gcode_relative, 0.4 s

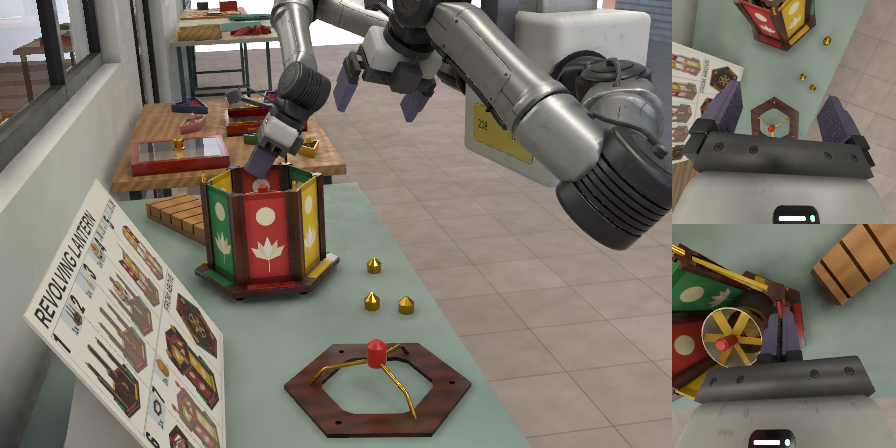R 507 -156 177, 55 -10 -83, -18 -98 0, 3. L 402 194 350, 23 -54 -81, -97 -4 -24, 94. Base. Camera 768 1149 548, -28 -90 -35, -95 31 -3

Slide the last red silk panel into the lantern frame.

T1 G91 G1 X0.9 Y-0.1 Z-0.5 A0.0 B0.0 C0.0 S26.9
